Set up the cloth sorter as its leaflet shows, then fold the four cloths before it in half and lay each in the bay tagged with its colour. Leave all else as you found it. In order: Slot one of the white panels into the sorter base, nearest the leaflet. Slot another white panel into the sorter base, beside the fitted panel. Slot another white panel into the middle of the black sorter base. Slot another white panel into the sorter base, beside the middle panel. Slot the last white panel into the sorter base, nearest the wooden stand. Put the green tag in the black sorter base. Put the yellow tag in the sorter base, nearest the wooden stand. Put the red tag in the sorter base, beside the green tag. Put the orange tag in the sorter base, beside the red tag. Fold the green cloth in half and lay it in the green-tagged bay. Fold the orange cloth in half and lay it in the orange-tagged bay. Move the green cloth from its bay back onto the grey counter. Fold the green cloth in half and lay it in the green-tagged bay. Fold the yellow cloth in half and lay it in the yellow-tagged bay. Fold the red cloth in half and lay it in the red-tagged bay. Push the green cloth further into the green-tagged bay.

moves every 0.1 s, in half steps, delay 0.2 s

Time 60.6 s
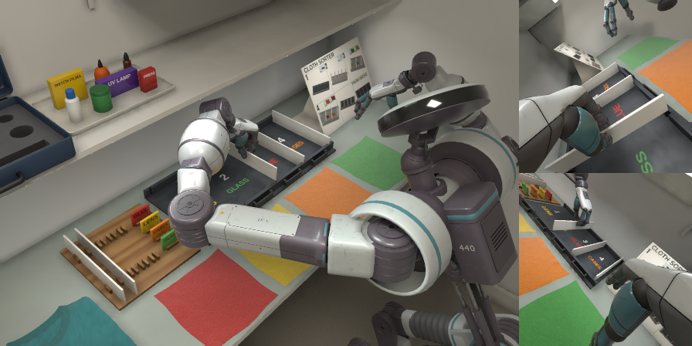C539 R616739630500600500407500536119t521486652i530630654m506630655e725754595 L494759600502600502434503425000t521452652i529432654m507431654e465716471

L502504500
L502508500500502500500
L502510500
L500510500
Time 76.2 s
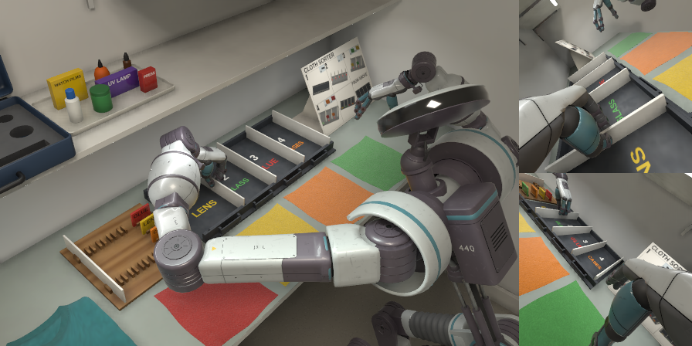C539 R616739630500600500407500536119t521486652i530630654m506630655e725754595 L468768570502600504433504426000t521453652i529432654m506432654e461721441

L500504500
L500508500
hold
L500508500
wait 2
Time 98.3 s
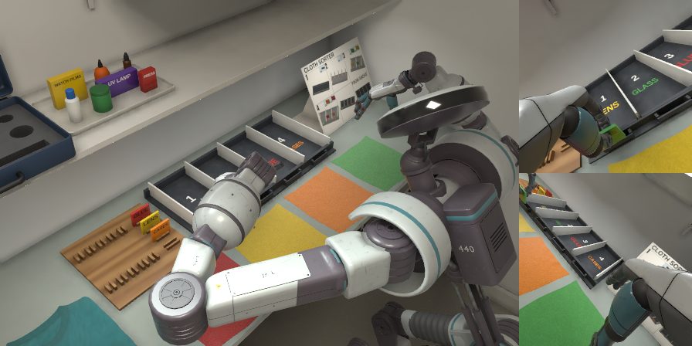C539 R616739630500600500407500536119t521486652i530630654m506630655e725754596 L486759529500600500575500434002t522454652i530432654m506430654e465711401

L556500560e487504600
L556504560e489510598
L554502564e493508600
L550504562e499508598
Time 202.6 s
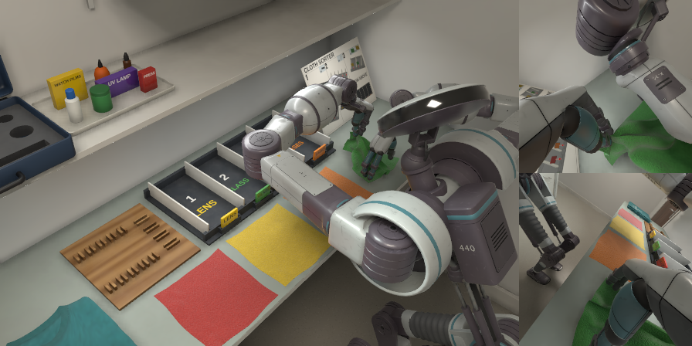C539 R620776607507600507429510430119t522486652i530630653m506627655e739710596 L601759637502600501428502431000t519453654i530438655m505438655e508711533

R486502486 Le500494500
R488502488m500506500 L500502500
R492502492
R496502494
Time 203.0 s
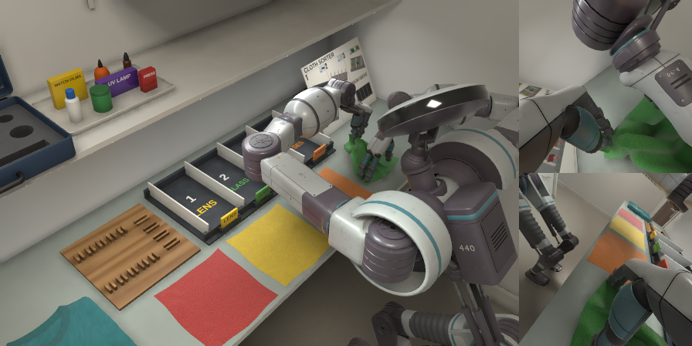C539 R618776603507599507429510430119t522486652i530630653m506629654e738709598 L601761638502600501428502431000t519453654i530438655m505438655e508712533

hold
hold
hold
hold
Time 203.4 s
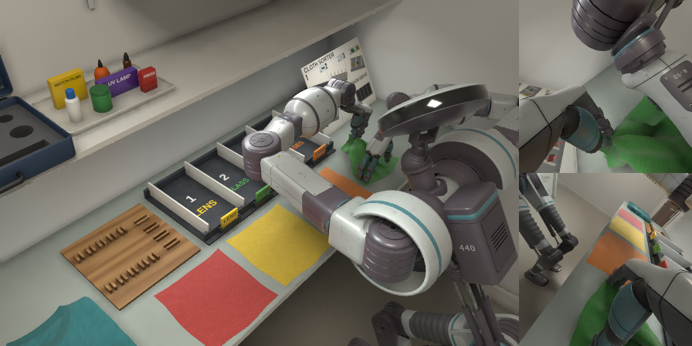C539 R617776602507600507429510430119t522486652i530630653m506631655e737709599 L601761638502600501428502431000t519453654i530438655m505438655e508711533

hold
hold
hold
Rm500503499
hold
hold
Rm500502500
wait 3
R500494500m501501500
R500486500
R500488500m500499500
hold
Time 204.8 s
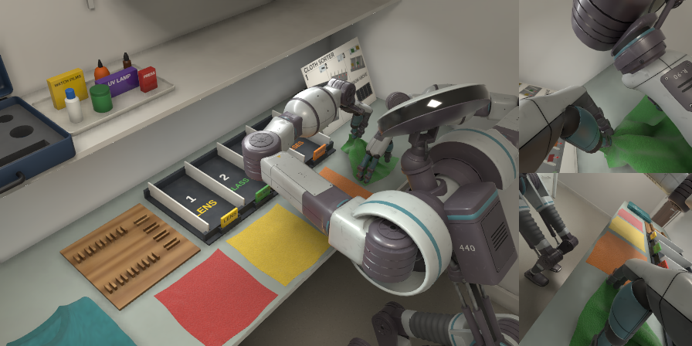C539 R617776602507599507429510430119t521486652i530630653m506632654e737709599 L601761638502600501428502431000t519453654i530438655m505438655e508711533

Rm499498500
hold
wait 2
R502500502t500510502i499492502m500496501
R504498504498500502500t500513502i499488502m500492501
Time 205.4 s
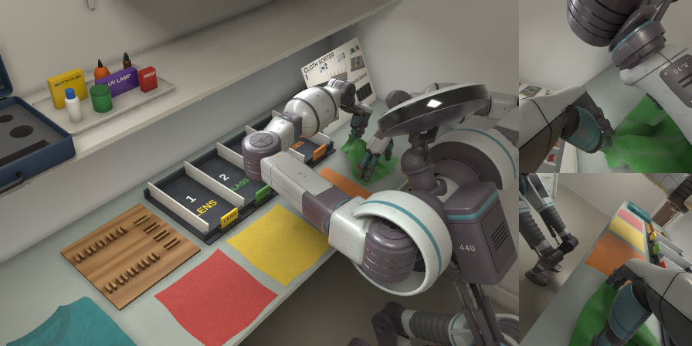C539 R617774602507599507429511430119t521486652i530630653m505630654e737709599 L601761638502600501428502431000t519453654i530438655m505438655e508711533

R506498506496502504500t500515501i500486501m500490500
R510498506496502504500t500513500i500488500m500489500
R512498508494502506500t500509500i500490500m500489500e514500486
R514498510494502506500t500504500i500497500m500489500
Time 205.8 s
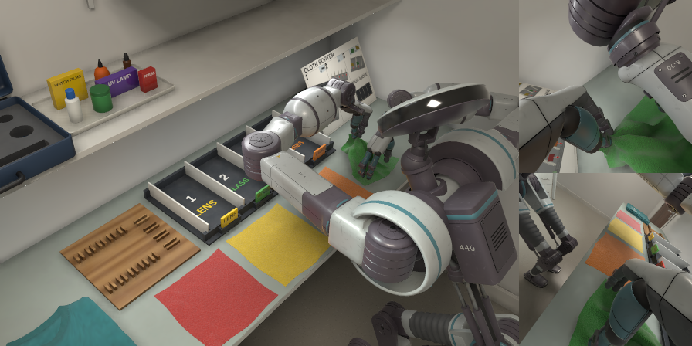C539 R617774603506600506428508431098t522501653i530616655m506621655e738710598 L601761638502600501428502431000t519453654i530438655m505438655e508711533

R516498510494502506500t500502500i500497500m500495500
R514500510494502508500m500496500
R512506510494502506500t500505500m500501500
R510510508496502504500t500501500m500499500
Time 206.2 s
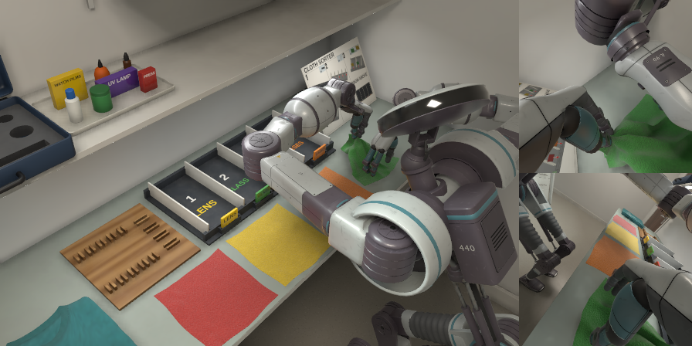C539 R620773605501600501427502431083t522507653i530609655m506611655e741710594 L601761638502600501428502431000t519453654i530438655m505438655e508712533

R504512504t500503500i500498500m500499500
R500512500t500498500i500499500m500498500
R500510500
R500508500
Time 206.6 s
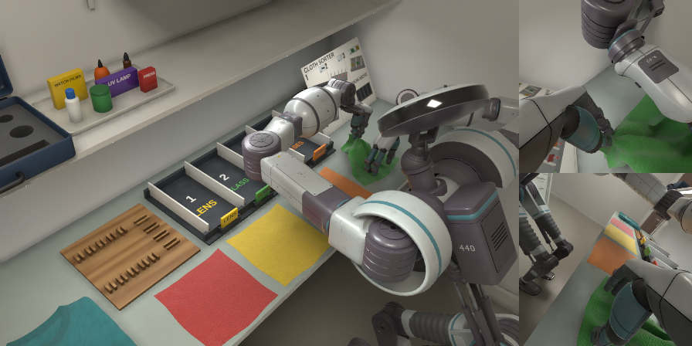C539 R622776606498600499426498432079t522509653i530608655m506610655e743711592 L601761638502600501428502431000t519453654i530438655m505438655e508712533

R500508500
R500510500
R500510500
R500508500
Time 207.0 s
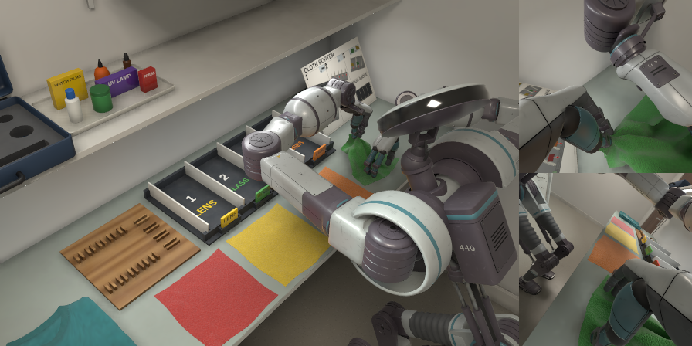C539 R622777606499600499427498432080t522508653i530608655m506609655e743711592 L601761638502600501428502431000t519453654i530438655m505438655e508711533

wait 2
Rt500502500i500499500m500498500
Rt500505500i500496500m500495500
hold
Rt500506500i500496500
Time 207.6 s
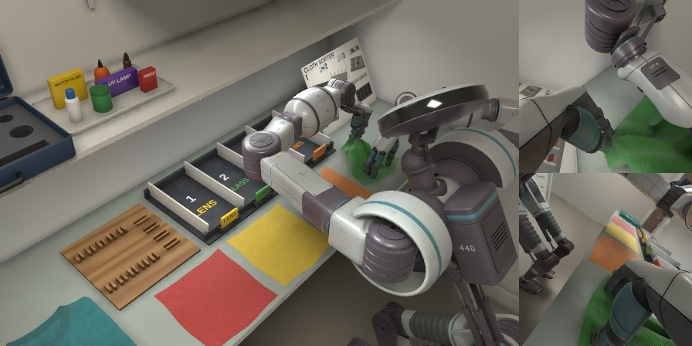C539 R622778606499600499427499432080t522507653i530607655m506608654e743711592 L601761638502600501428502431000t519453654i530438655m505438655e508712533

Ri500495500m500495500
Rt500501500i500495500m500495500
Ri500495500
Ri500495500m500495500
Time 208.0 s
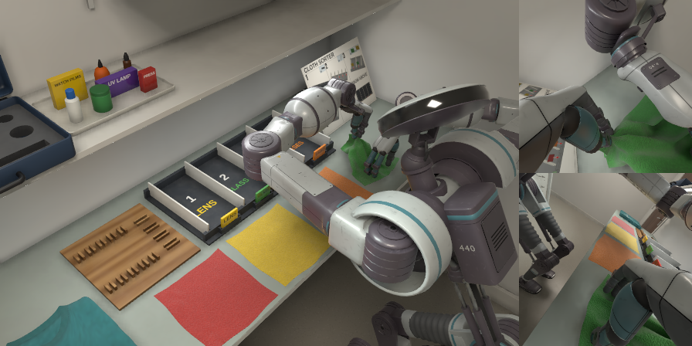C539 R622778606499600499427499432076t521508653i530602655m506607655e743711592 L601761638502600501428502431000t519453654i530438655m505438655e508712533

Ri500495500m500495500
Ri500495500m500495500
Ri500495500m500495500
Ri500494500m500495500
Rm500495500
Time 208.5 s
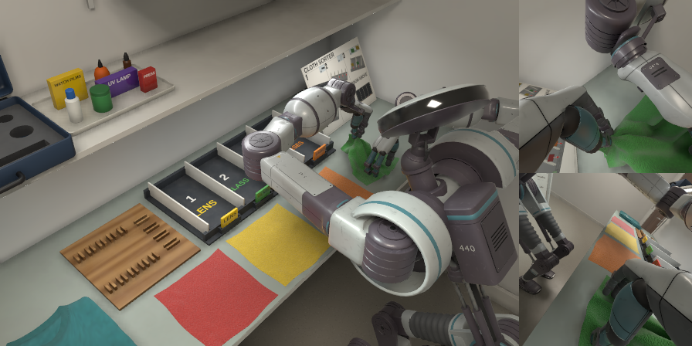C539 R622778606499600499427498432072t521507653i529596655m506603655e743711592 L601761638502600501428502431000t519453654i530438655m505438655e508711533

Ri500498500m500495500
Rm500495499
Rm500494499
Rm500495500
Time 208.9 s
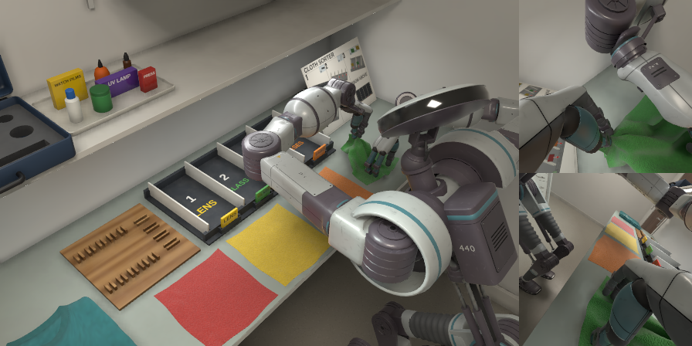C539 R622778606499600499426498432069t521507653i529596655m506597655e743711592 L601761638502600501428502431000t519453654i530438655m505438655e508711533

Rm500496500
Rm500496500
Rm500495500
hold
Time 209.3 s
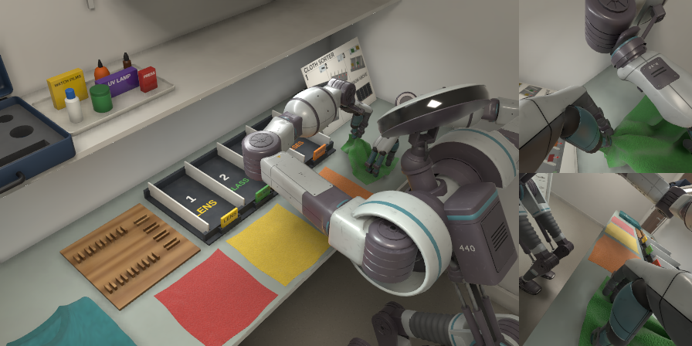C539 R622778606499600499426498432066t521507653i529596655m506591654e743711592 L601761638502600501428502431000t519453654i530438655m505438655e508711533

Rm500496500
Rm500495500
hold
Rm500495500
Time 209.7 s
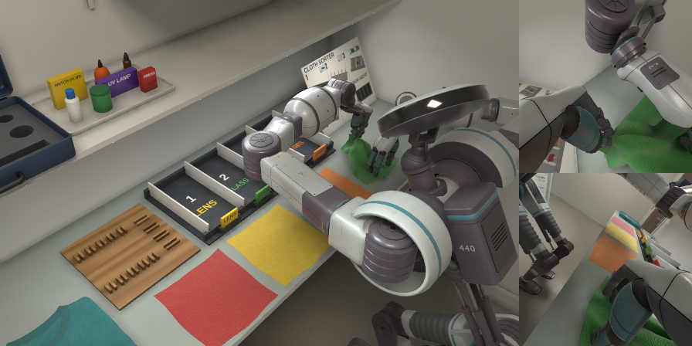C539 R622778606499600499426498432063t521507653i529596655m506586654e743711592 L601761638502600501428502431000t519453654i530438655m505438655e508711533

Rm500495500
Rm500495500
Rm500495500
Rm500495500
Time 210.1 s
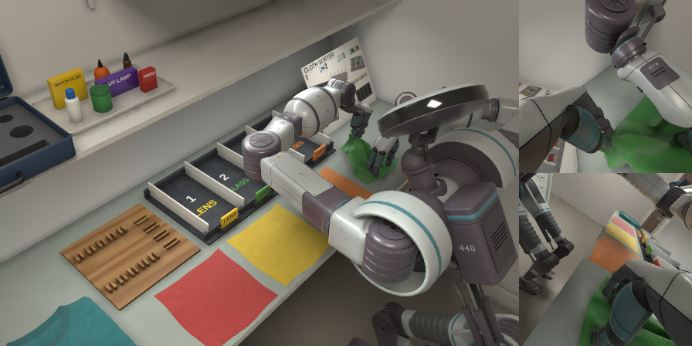C539 R622778606499600499426498432060t521507653i529596655m506580654e743711592 L601761638502600501428502431000t519453654i530438655m505438655e508711533

Rm500495500
Rm500495500
Rt500508500i500496499m500498499
Rt501519499i500490498m500495498
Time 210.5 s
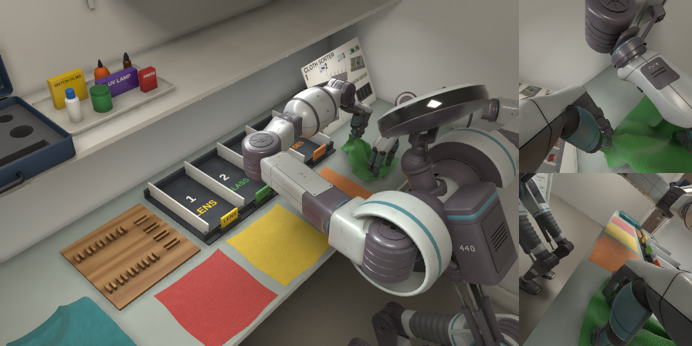C539 R621778606499600499427498432058t521507653i529595655m506577655e743711592 L601761638502600501428502431000t519453654i530438655m505438655e508711533

Rt501529498i500484497m501492497
Rt502532497i500484497m501491497
Rt502530496i500487498m500491498
Rt502523495i500489498m500490498
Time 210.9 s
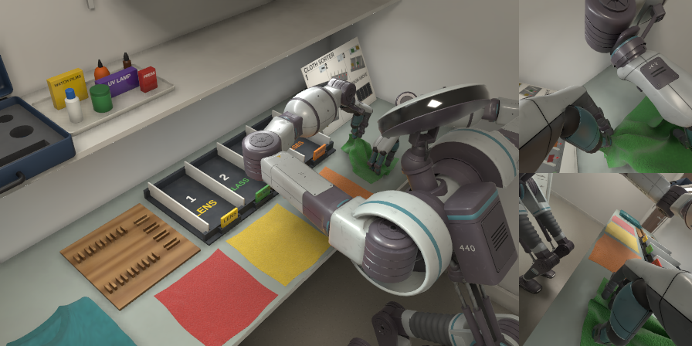C539 R622778607499600500426499432037t521519653i529582653m506570653e743711592 L601761638501600501428502431000t519453654i530438655m505438655e508711533

Rt501516496i500490498m500490499
Rt501511497i500491498m500491499
Rt500509498i500492498m500491499
Rt501512497i500491498
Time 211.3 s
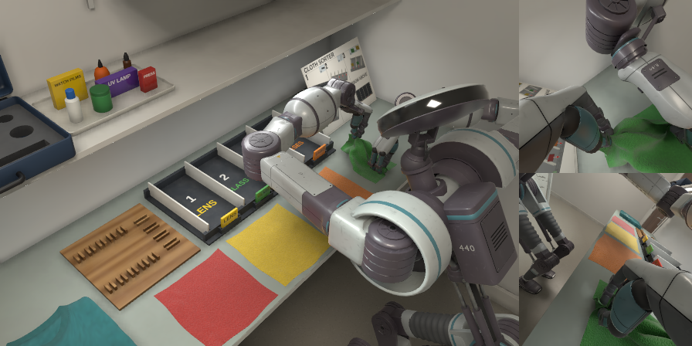C539 R621778606499600499427499432001t523543649i529570651m506560651e743711592 L601761638502600501428502431000t519453654i530438655m505438655e508711533

Rt501513497i500492499
Rt501514496i500491498
Rt501515495i500490497
Rt501516495
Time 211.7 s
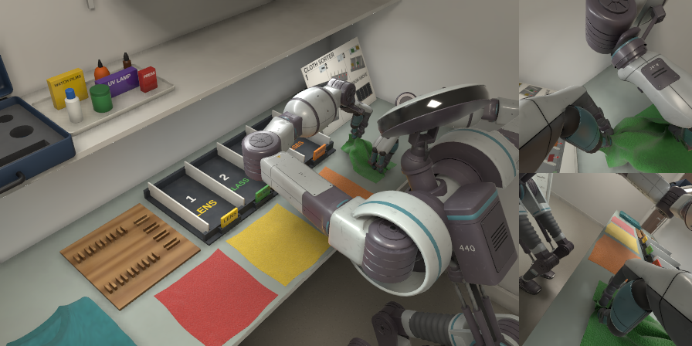C539 R621778606499600499427498432000t523544650i530565651m505558653e743711592 L601761638502600501428502431000t519453654i530438655m505438655e508711533

R502502500i499490497
R504498500 L500498500
R504490500500498500500t500516495i499489496 L500494500
R504482500t500517494 L500492498500498500500
R506474498500496500500 L500490496
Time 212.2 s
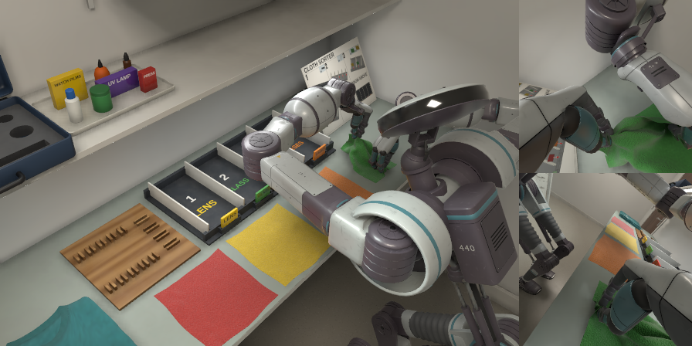C539 R622778606499600499427498432000t524544651i529565653m505557653e743712592 L601761638502600501428502431000t519453654i530438655m505438655e508711533

R508468498500496500500i500488495 L498488496500498500500
R508464500500496500500 L498486496500496500500
R510464500500496500500 L500486496500496500500
R512466498500496498500 L500486496500496500500
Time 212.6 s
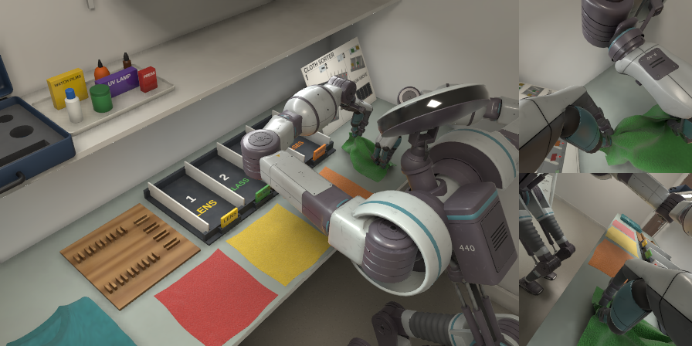C539 R623772606498600499428498430000t523545651i529565653m505557653e744712591 L600759637501600501429502430000t519453654i530438655m505438655e508710533

R512466498500496498500 L500486496
R512466498 L498486496500498500500
R514468500498496500500 L498486496500498500500
R514468500e506494494 L498486496500496500500
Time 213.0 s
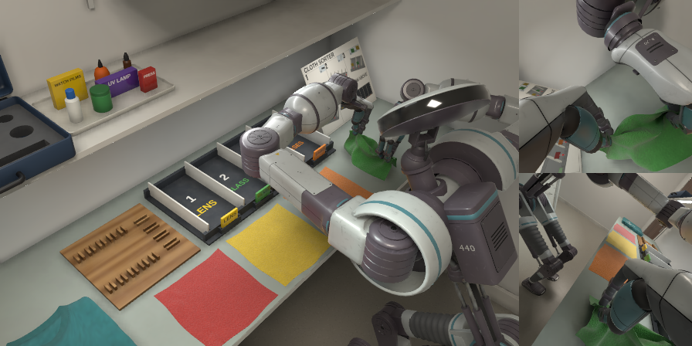C539 R626764606499600499431499428000t523545651i529564653m505556653e745713590 L601756636501600501430502428000t519453654i530438655m505438655e507708532

R516466500500498500500e506496492 L498486496
R516468498500498500500 L498486496500498500500
R516466500500496500500 L498486496500496500500
R514470500 L498486496
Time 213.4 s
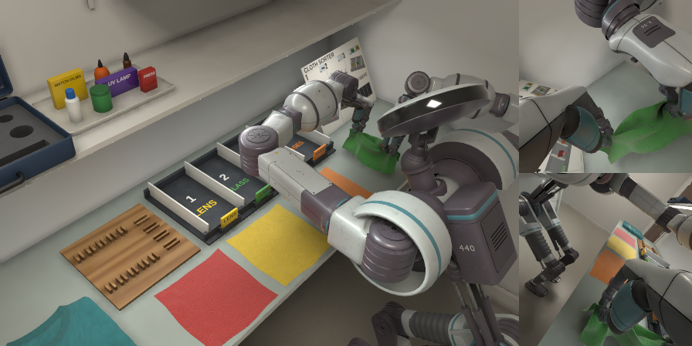C539 R629757605498600499432498427000t523545651i529564653m505556653e746713588 L600753635501600501432502427000t519453654i530438655m505438655e506706532

R512474500 L498488496500498500500
R510480500 L500492498
R508486500498498500500 L500494498
R504490500 L500496500
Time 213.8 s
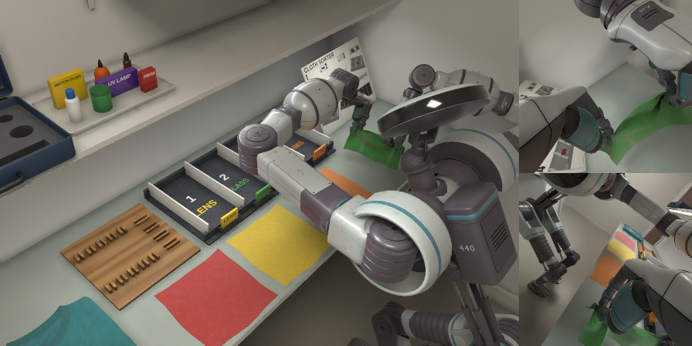C539 R632751605498600499433498426000t523545651i529564653m505556653e747714586 L600750634501600501433502425000t519453654i530438655m505438655e505704531

R502496500
hold
hold
hold
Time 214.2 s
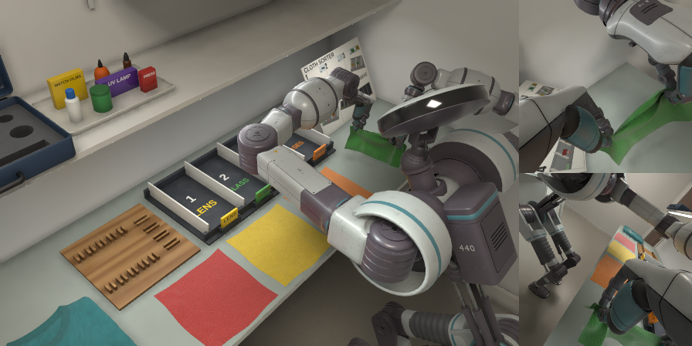C539 R633749605498600498434497425000t523545651i529564653m505556653e747715586 L600749634501600501433502425000t519453654i530438655m505438655e505704531

hold
hold
hold
R492498494 L492498492e488492490
